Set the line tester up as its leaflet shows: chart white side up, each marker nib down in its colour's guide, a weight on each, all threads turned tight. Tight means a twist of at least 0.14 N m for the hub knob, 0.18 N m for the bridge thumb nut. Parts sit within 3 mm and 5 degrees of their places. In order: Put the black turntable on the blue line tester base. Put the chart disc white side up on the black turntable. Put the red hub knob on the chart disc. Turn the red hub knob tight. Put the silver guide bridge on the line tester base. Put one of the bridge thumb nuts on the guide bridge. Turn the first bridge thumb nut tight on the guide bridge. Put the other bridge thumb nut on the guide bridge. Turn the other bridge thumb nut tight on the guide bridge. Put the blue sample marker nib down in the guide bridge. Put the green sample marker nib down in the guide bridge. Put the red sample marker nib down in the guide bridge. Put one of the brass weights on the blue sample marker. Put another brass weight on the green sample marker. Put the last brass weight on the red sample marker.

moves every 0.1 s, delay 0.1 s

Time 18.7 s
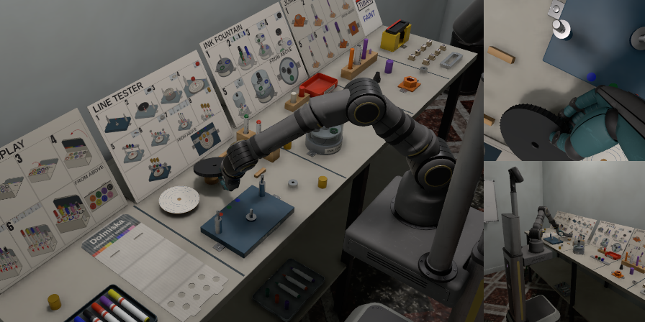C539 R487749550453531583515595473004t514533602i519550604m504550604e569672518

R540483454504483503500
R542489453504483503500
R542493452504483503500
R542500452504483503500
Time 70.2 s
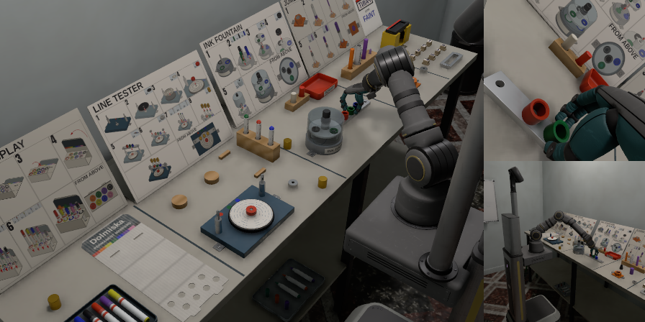C539 R592764650500600500424500565028t513520604i520560605m505560605e597678569

Rt500504500m500495500
Rm500494500
Rt500504500i500496500m500495500
Rt500503500i500496500m500494499
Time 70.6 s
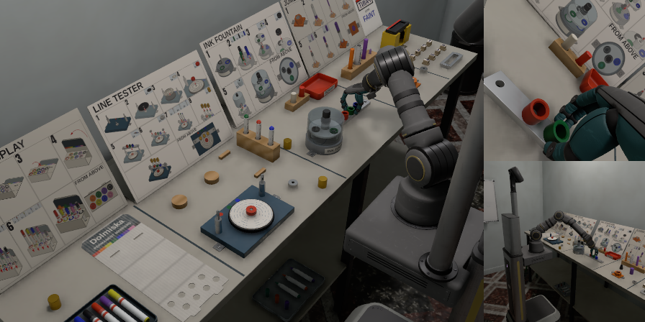C539 R592764650500600500424500565023t513521604i520557605m505557605e597678569

R500500500t500501500i500496500m500500499
Rt500504499i500499500m500498499
Rt501512497i499497499m500495498
Rt502519494i499493497m500490496
Rt502519494i499492497
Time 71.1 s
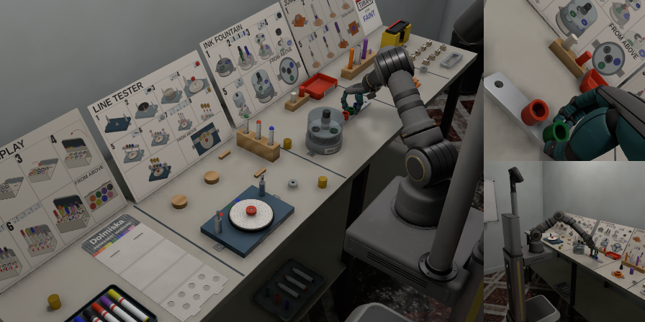C539 R592764650500600500424500565020t513522604i520555605m505554605e597678569

Rt502519494i499491497m499490496
hold
Rt501512496i499494498m499493498
Rm500494498
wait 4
R499500499
hold
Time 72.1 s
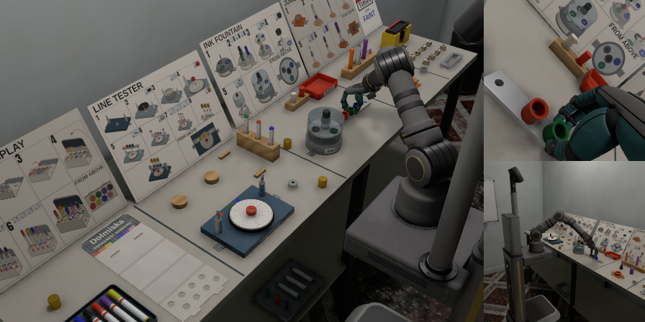C539 R592764650500600500424500565018t513524604i520555605m505553605e597678569

hold
hold
R500493500
R499485500
R497471503e496493492
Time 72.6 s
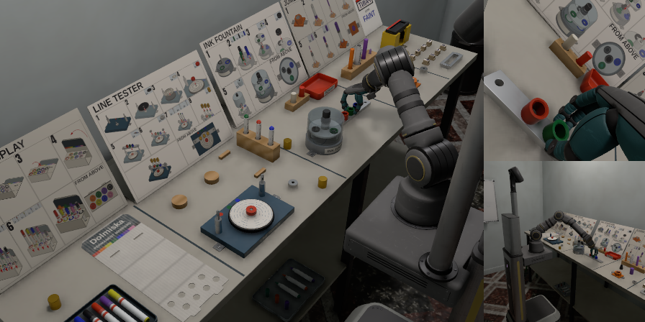C539 R592763649500600500424500565018t513524604i520555605m505553605e597678568

R493460506
R490448508t501514496i498493498
R487439508t501516496i498492498m500493498
R485435505t501518495i498491498m500492497
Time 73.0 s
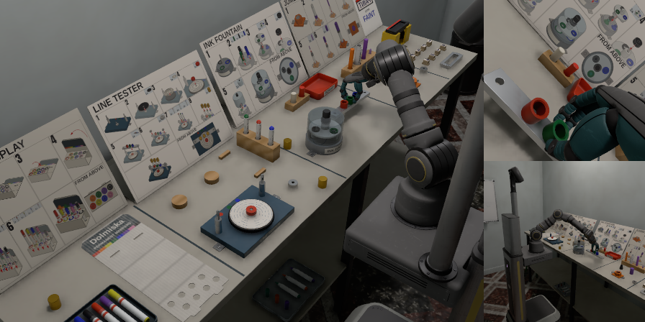C539 R590751651500600500424500565018t513524604i520555605m505553605e596675565

R481435500t501518494i499490497
R477439491m500491496
R471444482
R464454471499499500500e492479468
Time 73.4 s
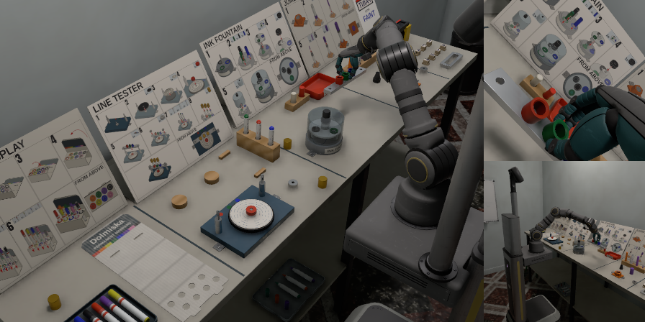C539 R584728651500600501424500565017t513525604i520555605m505553605e596669559

R459465464e493478462
R455477457e496478458
R454485454e503479457
R454492451e509482458
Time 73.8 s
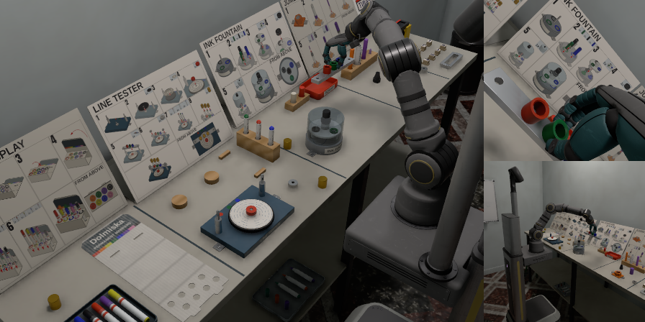C539 R570715639500600500424500565017t513524604i521555605m505553605e594662547

R455497450e514484462
R456500449e518486466
R457502449
R458504448
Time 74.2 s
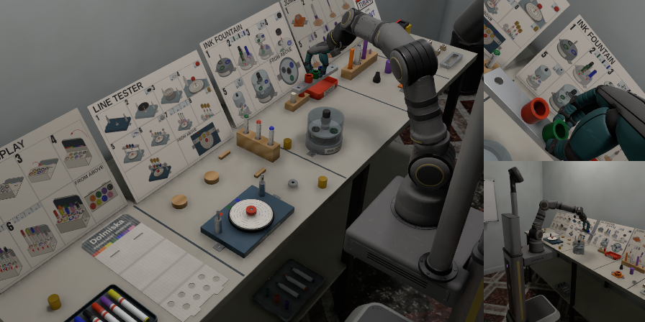C539 R554713621500600500424500565017t513525604i521555605m506553605e599655533

R459506447
R460507447
R461508446
R461508446500499500500
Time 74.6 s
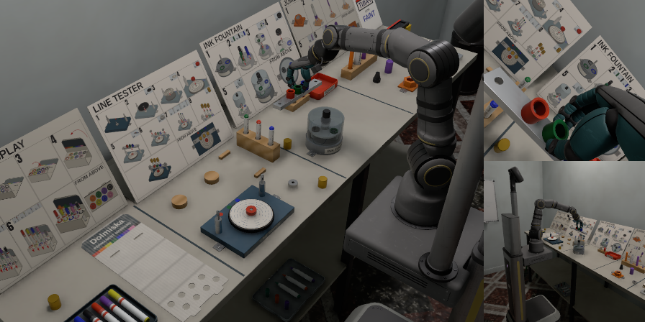C539 R540715602500600500424500565017t513525604i521555605m506553605e607652526

R462509445
R464510445
R465511444499500501500t503518494i498490497
R466511444
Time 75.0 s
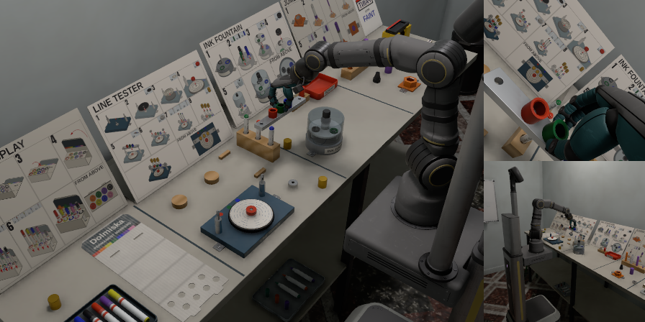C539 R526719583501600501423500564017t513525604i521555605m506553605e610652524

R467512443
R468512442
R470513442500499500500
R471513442
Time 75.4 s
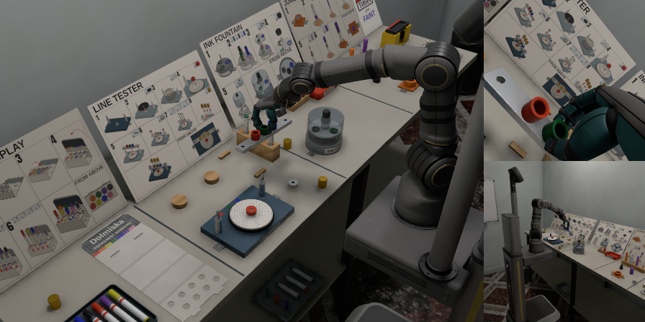C539 R514723562500600500423500564017t514524604i520555605m505553605e606652522

R471514442
R472515441e476507477
R474516443
R480517451
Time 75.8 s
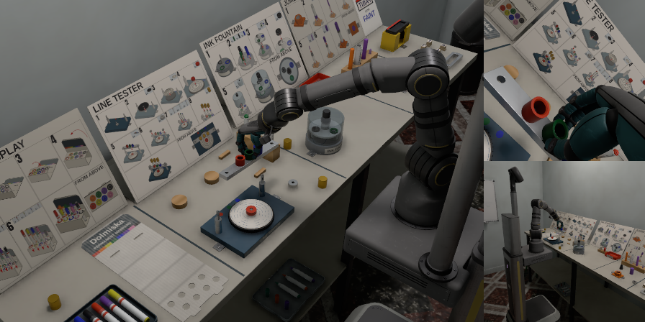C539 R504728541500600500423500564017t514524604i520555605m505553605e599654516

R486517464
R493514479
R498510491
hold
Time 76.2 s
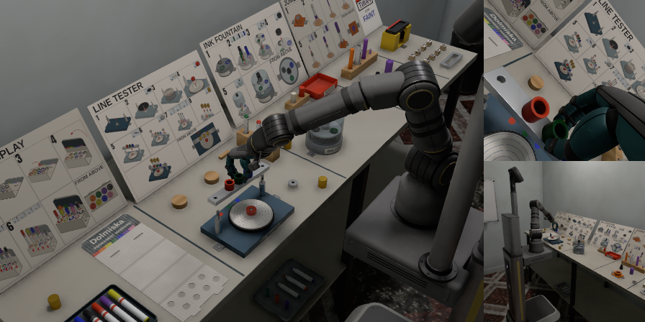C539 R498735526500600500423500564017t514524604i520555605m505553605e592657509

R501501501
hold
hold
hold
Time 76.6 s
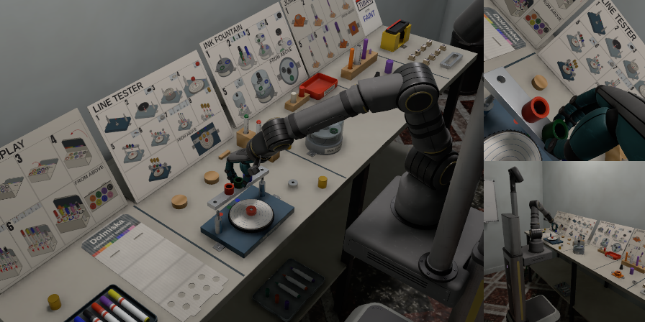C539 R498736525500600500423500563017t514524604i520555605m505553605e592657508

hold
R501499502
Rt500518494i498489497m500492497
R501499502
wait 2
R502504501504500499500
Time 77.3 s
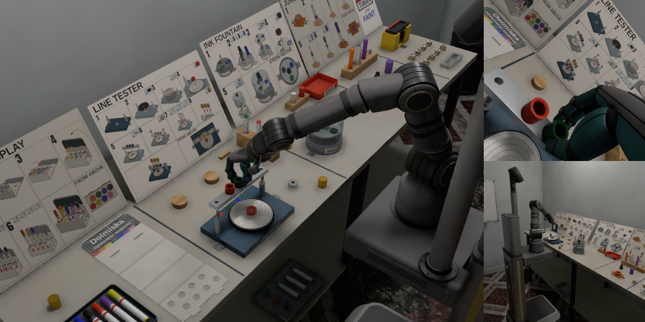C539 R498736525500600500423500563017t513524604i520555605m506553605e592657508

R502509501507500498500
R502511501
R501510501503500499500
R501509501
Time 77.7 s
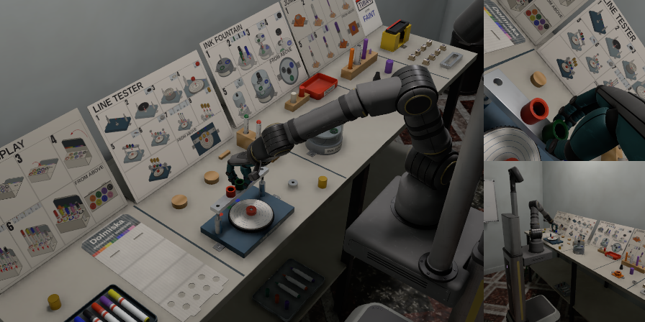C539 R499739526502600506423498563017t513524604i520555605m506553606e591658506

R501510501
R500511501
R500512502t503518494
R500511502
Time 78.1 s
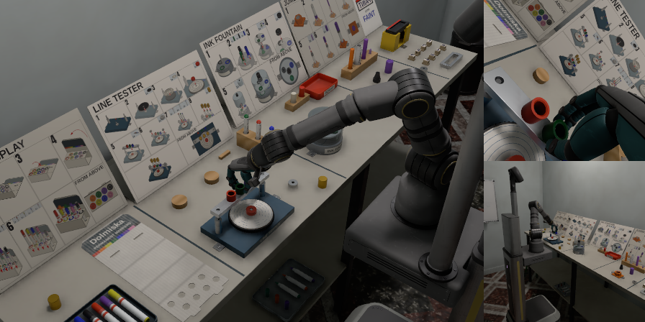C539 R499743526502600507423497563017t513524604i520555605m506553606e589659505

R500510501
R500507501
R500504501
hold
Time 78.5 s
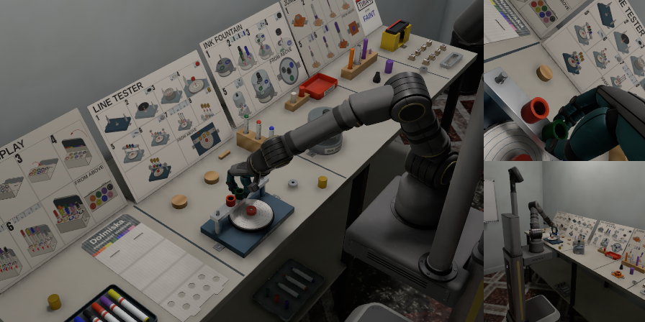C539 R499747526502600507423497563017t513524604i520555605m506553605e587660503

hold
hold
R501500501t501509497i499494498m499496498
Rt500501500i500499500m500499500
Rt500499500i500501500m500501500
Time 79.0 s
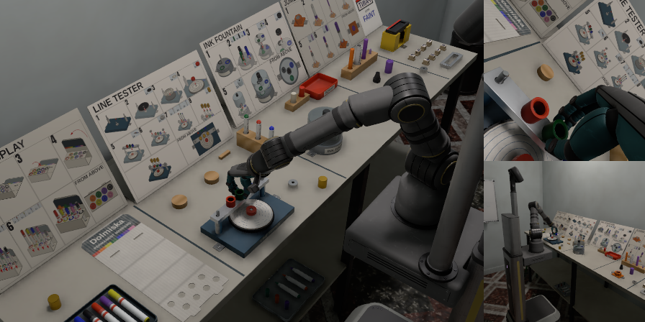C539 R499747526502600507423497563017t513524604i520555605m506553605e587660503

Rt500499500i500502500m501502500
Rt500498500i500502500m500502500
R500500501t500498500i500503500m500503500
Rt500491500i500508500m500511499
Rt500493500m500510499
